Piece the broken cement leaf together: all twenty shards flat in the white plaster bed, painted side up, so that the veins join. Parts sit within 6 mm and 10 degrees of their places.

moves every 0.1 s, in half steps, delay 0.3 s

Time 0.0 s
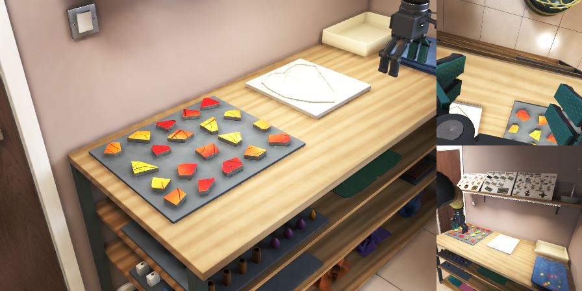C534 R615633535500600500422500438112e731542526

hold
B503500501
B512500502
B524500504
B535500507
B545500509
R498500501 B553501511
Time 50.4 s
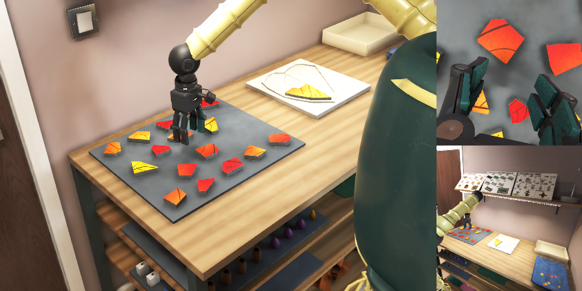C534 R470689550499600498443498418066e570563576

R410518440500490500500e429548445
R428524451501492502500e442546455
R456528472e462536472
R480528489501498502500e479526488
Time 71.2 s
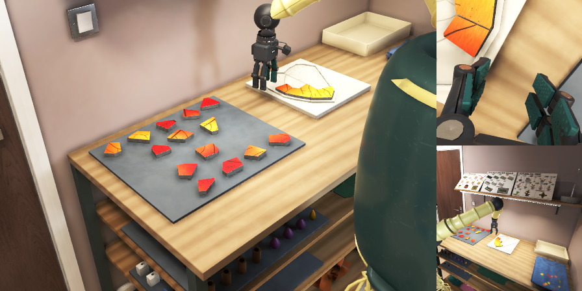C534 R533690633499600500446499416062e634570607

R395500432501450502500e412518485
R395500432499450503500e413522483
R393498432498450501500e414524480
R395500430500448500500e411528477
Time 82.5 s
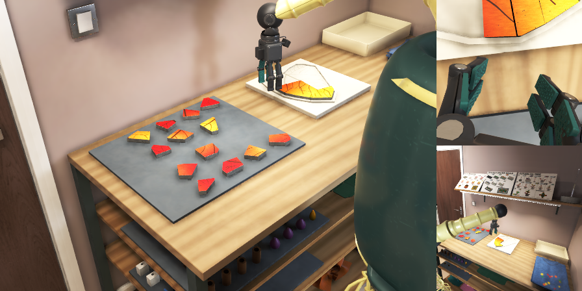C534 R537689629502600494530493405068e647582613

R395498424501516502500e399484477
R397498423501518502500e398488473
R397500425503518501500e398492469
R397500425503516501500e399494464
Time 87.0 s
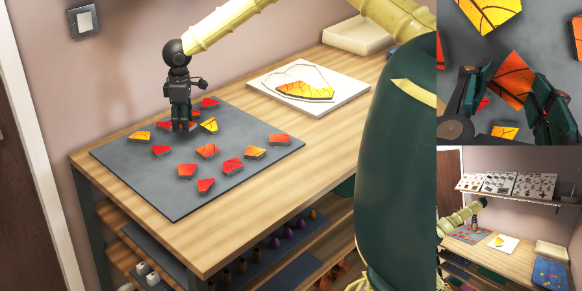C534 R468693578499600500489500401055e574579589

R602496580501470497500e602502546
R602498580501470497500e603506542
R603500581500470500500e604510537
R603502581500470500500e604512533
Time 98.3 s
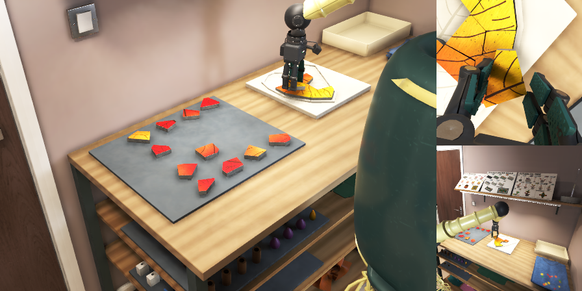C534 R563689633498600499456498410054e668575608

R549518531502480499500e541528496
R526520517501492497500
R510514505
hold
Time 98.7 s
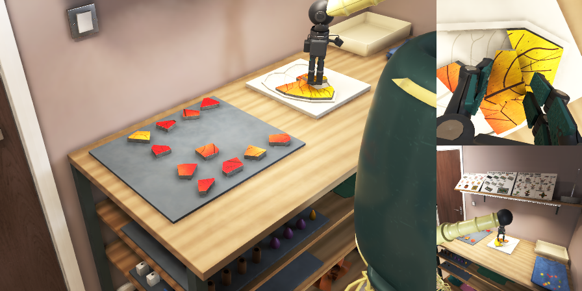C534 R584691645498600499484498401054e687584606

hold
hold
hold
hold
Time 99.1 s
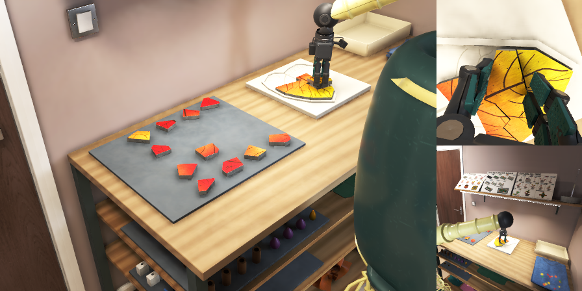C534 R588695648499600499487499401054e689587606

R497496499
hold
R497498499500498500500
hold
hold
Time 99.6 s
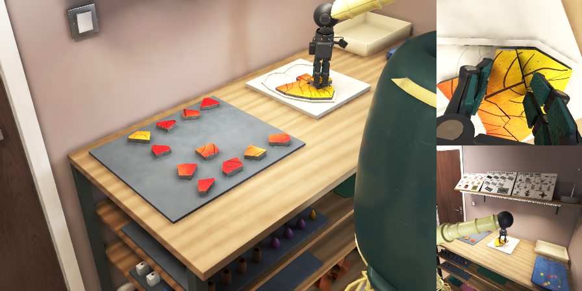C534 R588694648499600499487499401054e689586606

hold
R499500498
R499502498501500502500
R500504500
R500504500
R499506498
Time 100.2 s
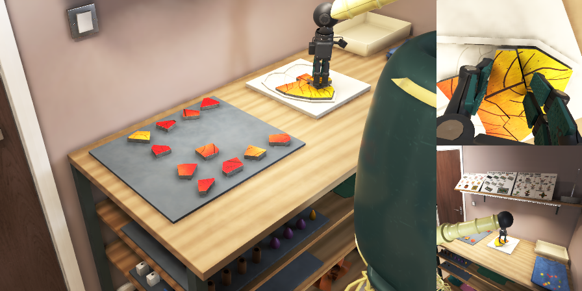C534 R587694648499600499488499401054e689586606

R499508498
R499508496498500501500
R499508496494502500500
R499512498490500501500
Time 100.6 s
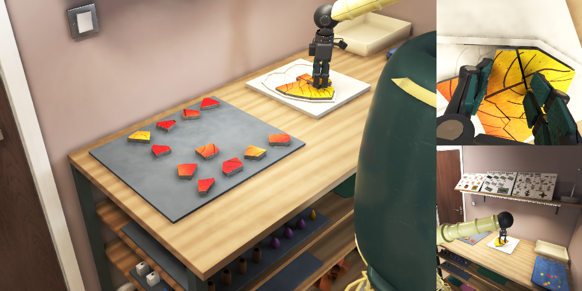C534 R587696648498600499488499401054e689587606

R500510500490500501500
R500504500492500500500
R500502500496500499510
R500502500498500501509
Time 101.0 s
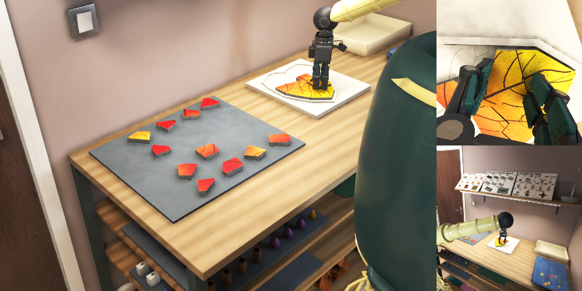C534 R587698647498600495488494401054e688588607

hold
hold
hold
hold
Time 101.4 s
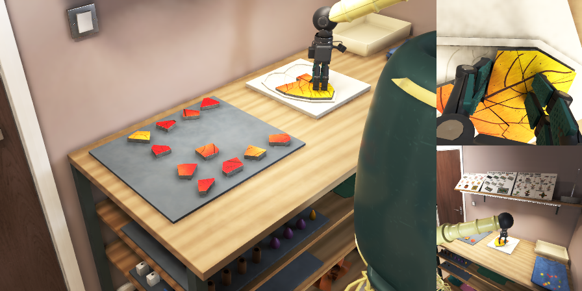C534 R587699648498600490488490401063e687589607

R492482496502504499500
R482468491502510499521
R460462479502516499500e479478500
R436464468502522499500e455468503
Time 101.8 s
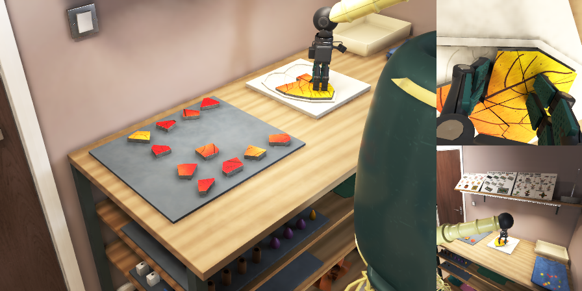C534 R587699648497600490488490401063e687590607

R409472457502526499500e427460508
R392482449502528499500e407460510
R387490445502528499500e396464509
R384496444500528500500
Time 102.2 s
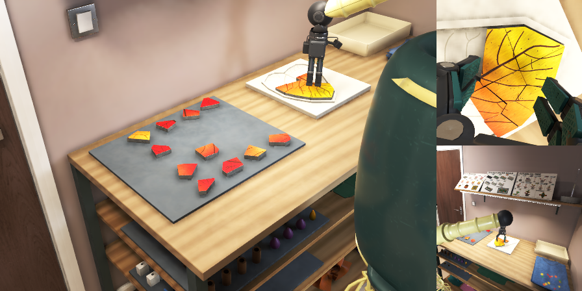C534 R579692644497600492477492403084e683584607

R382498444500528500500
R382500444502526499500e382474497
R382498444502526499500e384480492
R385500445500528500500e385480485
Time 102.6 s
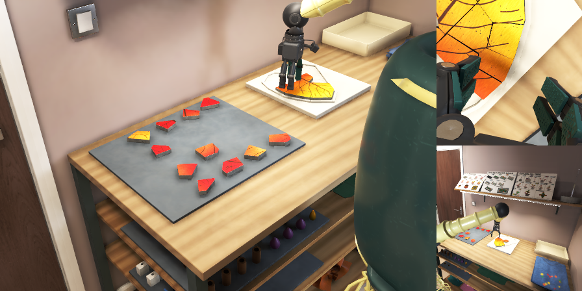C534 R555690632497600494457493410084e660576609

R383498446501528502500e383482480
R384500444503528501500e384488475
R382498444502528499500e384492471
R382500444502528499500e385496466
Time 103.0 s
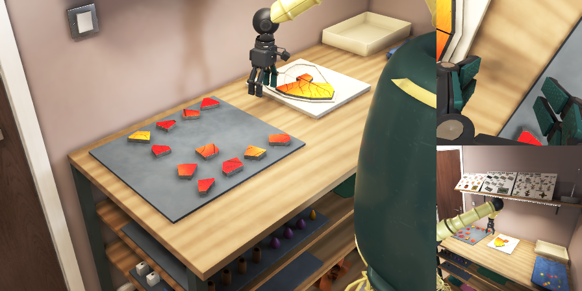C534 R530690620497600495439494421084e634570607

R383500446502526499500e386500462
R385500445502526499500e388504457
R385500445500528500500e391508452
R382500444501528502500e394514449
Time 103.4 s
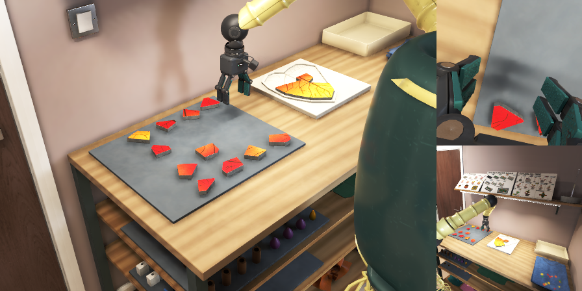C534 R504690608497600497424496436084e608568601

R382498444503528501500e396518446
R383498446502528499500e398524441
R383500446502526499500e400532439
R383502446502526499500e403538436
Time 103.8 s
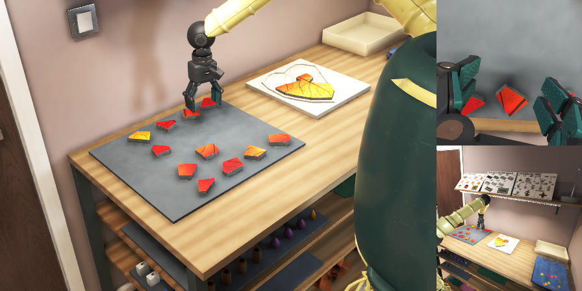C534 R479690596498600498412497453084e584570590

R385504447500528500500e407544435
R390508448500528500500e410552432
R405516456503524501500e422554438
R424524465503520501500
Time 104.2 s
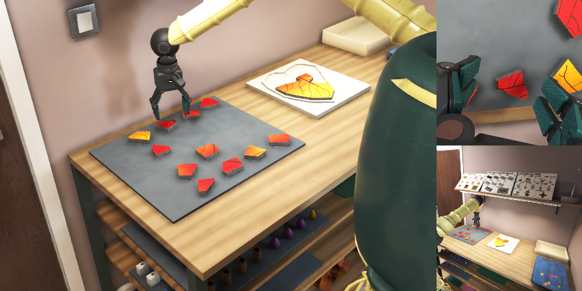C534 R454690584499600499404499472084e561577577

R454530481501512502500
R479530492501506502500
R494518500
hold
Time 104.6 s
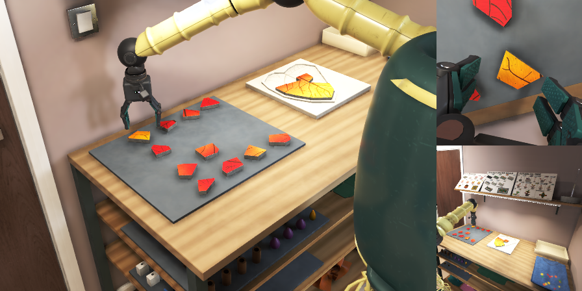C534 R433693574500600499401500490084e544589564

hold
hold
hold
hold
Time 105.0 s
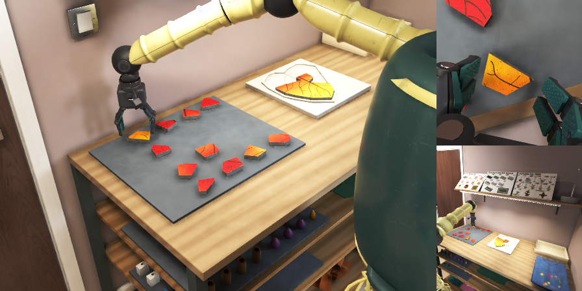C534 R430697573500600499400500493084e541593561

hold
R503500501
hold
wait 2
R500512500
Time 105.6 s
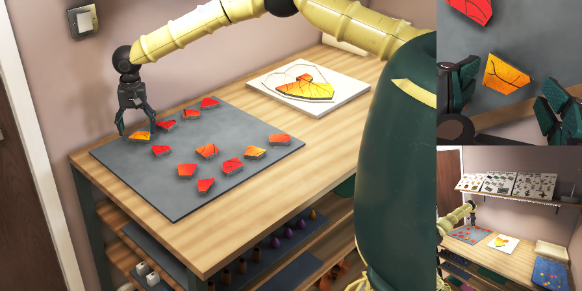C534 R430697573499600499400499493084e541593562

R500524500
R500528500
R498520501
R500510500
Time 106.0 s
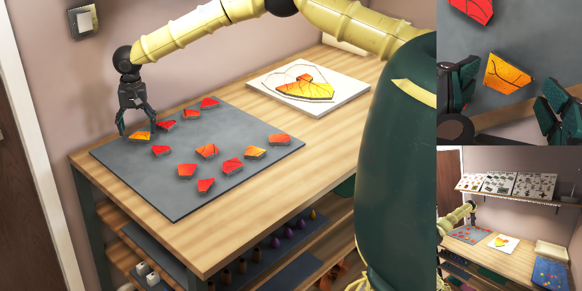C534 R431698573499600499400499493084e541593562

hold
hold
R500500500500500500479
hold
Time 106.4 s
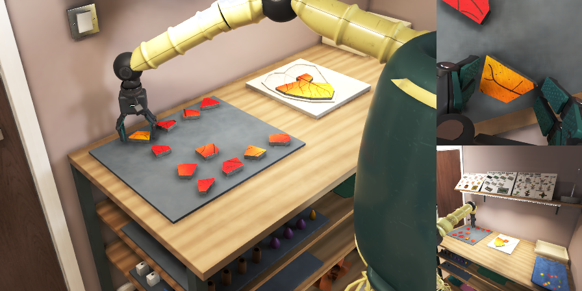C534 R430703573499600499400499493084e540596562

hold
hold
hold
hold
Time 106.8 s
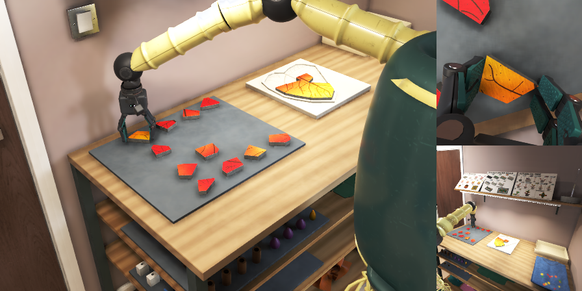C534 R430703573499600499400499493075e540596562

R500482500
R503464501
R520448511e524460516
R543446522e541448531
R573458540e560436546
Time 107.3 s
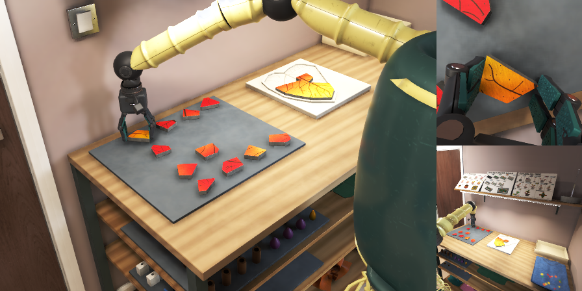C534 R430701573499600499400499493072e540595562

R598474552499498498500e574436557
R608486557e583442560
R611492560e584450556
R613498560497498499500e585458553
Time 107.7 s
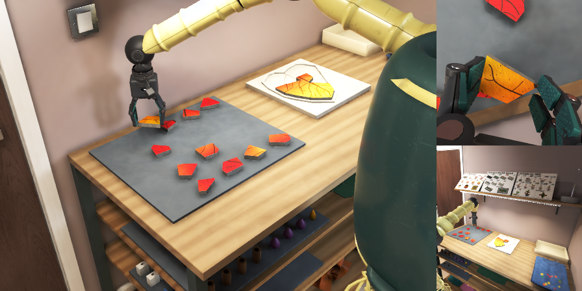C534 R442691580499600500400499492072e549584567

R613498560e587462551
R613498560e586468549
R611498560499498498500e587470544
R613500560e588476542
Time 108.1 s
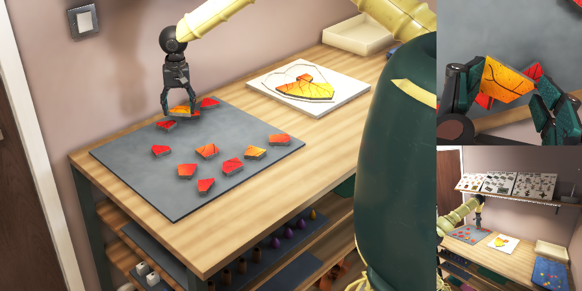C534 R463690591499600500400499491072e567572580

R611500560e590478539
R611500560e590482535
R610498558499498498500e592484532
R612498558e593488530
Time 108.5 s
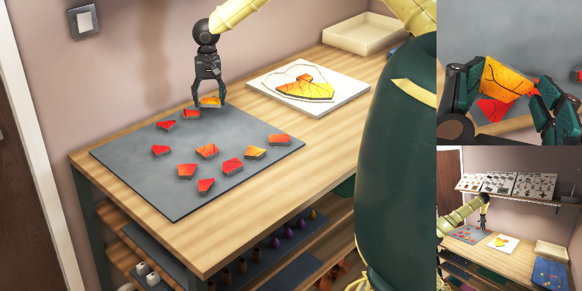C534 R490690606499600500401499490072e587566590

R610498558e594490527
R610500558e593496524
R611500560499498498500e594498521
R608498559e596500519
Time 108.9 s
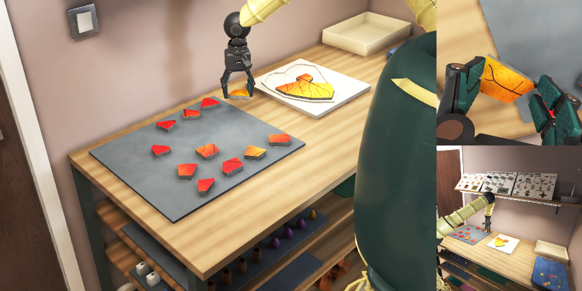C534 R514690619499600499401499489072e607562597

R608498559e595502515
R610500558e593506511
R611500560501498497500e595508509
R610498558e594512507
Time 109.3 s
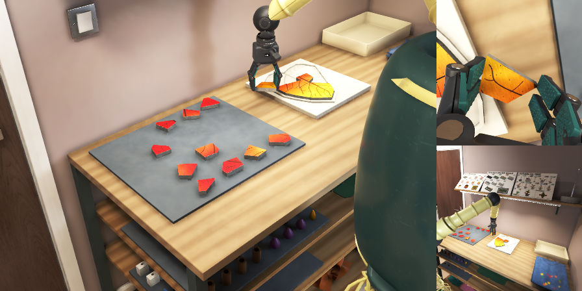C534 R538690632499600499401499488072e629561602

R608498559e594514505
R606502557499498498500e589518502
R601504557e579518499
R590508548e568520498
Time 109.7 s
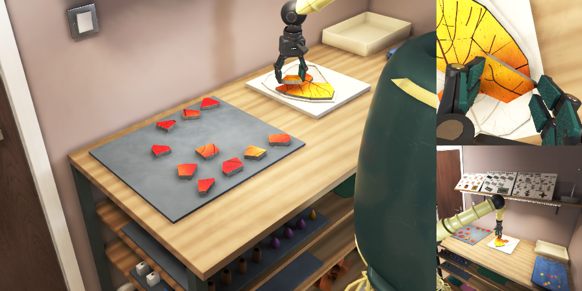C534 R562690645500600499401499487072e650564604

R573510538
R546516526
R521518514
R508512506
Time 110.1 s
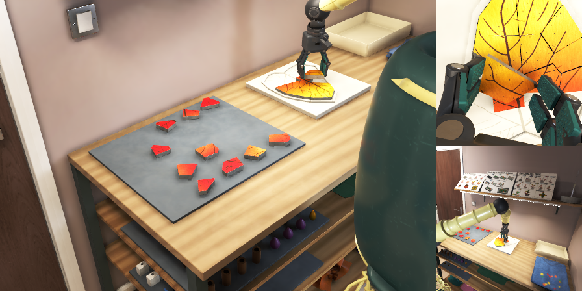C534 R583692656499600499401499486072e668568604

R502504499
hold
hold
hold
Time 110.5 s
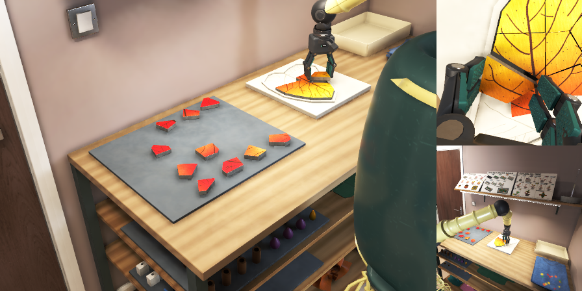C534 R588695660500600499401500486072e672571605

hold
hold
R497496497
hold
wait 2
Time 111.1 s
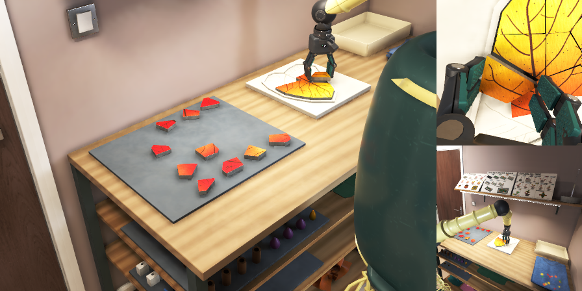C534 R588695659500600499401500486072e672571605

R500504500
R500508500
R499510498502498499500
R499510498
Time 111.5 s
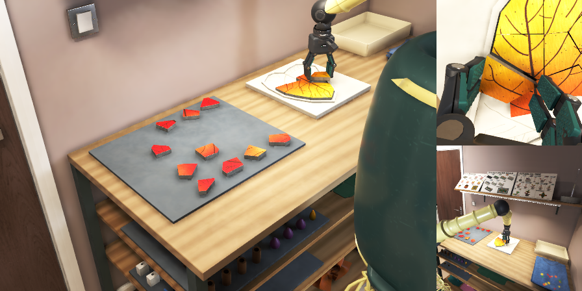C534 R588695659500600499401500486072e671570605

R497510497501500504500
R497508497500502506500
R499508498499500511500e530522503
R500506500497500511500
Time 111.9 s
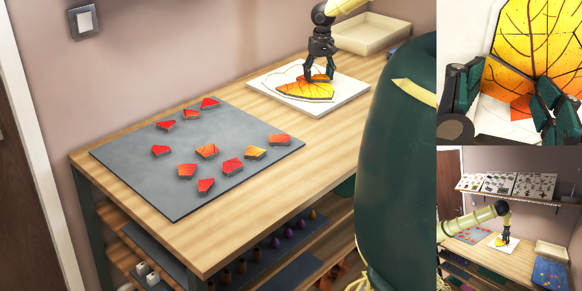C534 R588698659500600500401500486072e670571605

R502506499499500509500
R500504500499500504510
R499502498500500500509
hold
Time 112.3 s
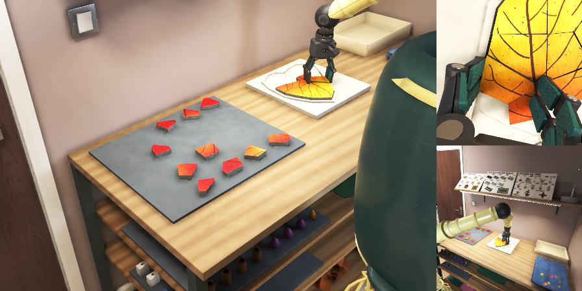C534 R588700659493600499401493486072e675575606

R499498498500500500500
hold
hold
hold
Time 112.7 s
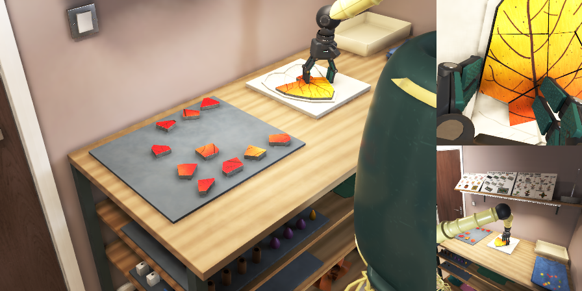C534 R588700659492600499401492486081e677576606

R497484499
R496466493500496500500
R483456472502482499500e509482489
R469458447501468497489e503482491
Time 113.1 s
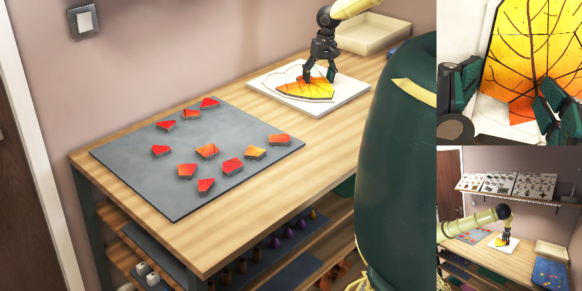C534 R588700659492600498401491486081e677576606

R456470424499452498500e492484494
R445480410499438498500e483488499
R443488403501432497500e473488502
R442494399501432497500e466488504
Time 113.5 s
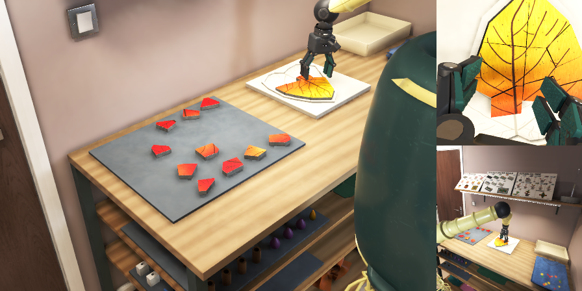C534 R585692653492600498404492474081e679572604

R442498399500432500500e459490504
R442500401500432500500e456492505
R442498401500434500500e449492505
R442498401500434500500e445490504
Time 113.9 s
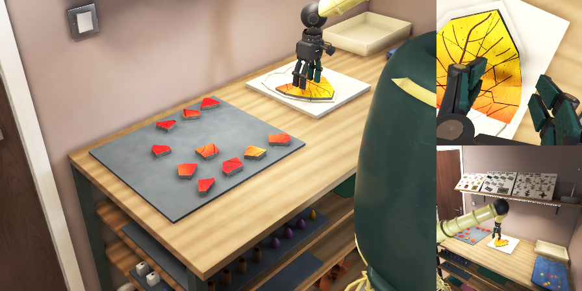C534 R571689630496600496432495427070e673569604

R442500399500432500500e439492504
R440500399500432500500e437494505
R442500401501432502500e432496502
R443498403501432502500e429494499
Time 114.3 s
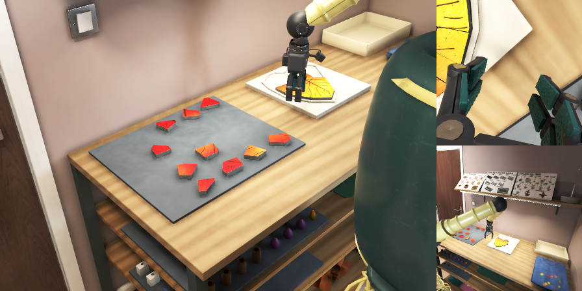C534 R560689611499600496470496405070e661566604

R442498401501432502500e424496498
R440500401501432502500e419498496
R440500401501434502500e418498492
R443500403501434502500e415502490
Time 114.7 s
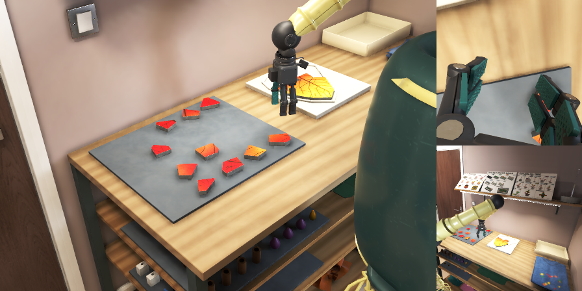C534 R546689587501600497528497404070e646564605

R443504403501432502500e413504489
R444510406499434503500e412510487
R450516419499442503500e421514487
R461522435499452503500e432518490
